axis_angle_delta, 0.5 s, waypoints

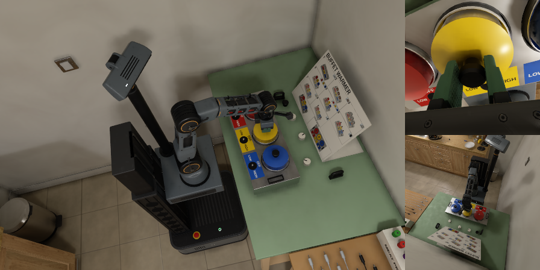R 439 50 1006, -1 0 -100, -15 -99 0, 30. Base. Camera 221 -650 2240, -5 51 -86, 97 -20 -17

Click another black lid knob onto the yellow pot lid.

position: -0.1 0.0 -1.3; gripper: 0.0
base: 0.0 0.0 0.0
